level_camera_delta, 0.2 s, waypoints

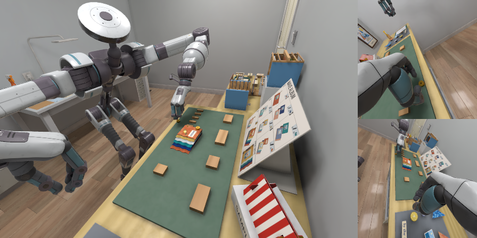R -275 282 219, -1 100 0, 84 1 55, 4, tips 22 46 153, 29 71 155, 6 70 154. L -32 463 766, 1 100 0, 34 -1 94, 17, tips 24 -32 133, 25 -84 135, 9 -54 93. Camera 506, -4 53 85, 100 7 0

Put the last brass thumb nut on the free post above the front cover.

R500500500500500500499t500499499i500500500m500500500 L497519497500500500501t500500500m500500500
